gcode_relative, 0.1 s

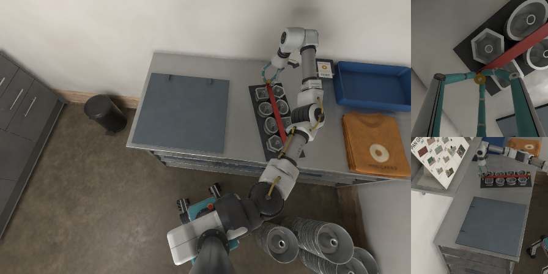R 597 -634 61, 0 0 -100, -12 99 0, 21, tips 0 -15 197, 16 2 198, -11 15 198. Base. Camera 118 -34 912, 33 -13 -93, -38 -92 -1

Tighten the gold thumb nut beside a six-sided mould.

G91 G1 X0.3 Y0.3 Z-0.5 A0.1 B0.0 C-1.3 S41.5
M100 (index) -0.6 1.1 0.0
M100 (middle) -0.6 -1.1 0.0
